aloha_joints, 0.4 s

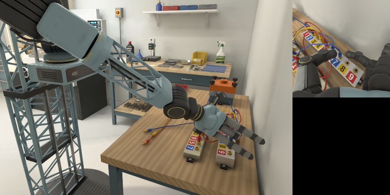R joints 57 76 55 105 133 7 -123, 855 -36 976, 69 51 -51, 58 -81 -2, 23, tips 0 -24 158, 30 124 157, 0 22 160, -30 122 159. Torso joints 650. Base. Camera 775 -761 1350, -32 88 -35, 94 34 0
[1.000, 1.324, 0.967, 1.840, 2.326, 0.130, -2.141, 0.15, 0.000, -0.024, 0.158, 0.030, 0.124, 0.157, 0.000, 0.022, 0.160, -0.030, 0.122, 0.159, 0.650, 0.000, 0.000, 0.000]

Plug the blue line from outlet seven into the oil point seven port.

[1.036, 1.312, 0.987, 1.866, 2.322, 0.115, -2.143, 0.14, 0.000, -0.024, 0.158, 0.030, 0.125, 0.157, 0.000, 0.022, 0.161, -0.030, 0.125, 0.157, 0.651, 0.000, 0.000, 0.000]
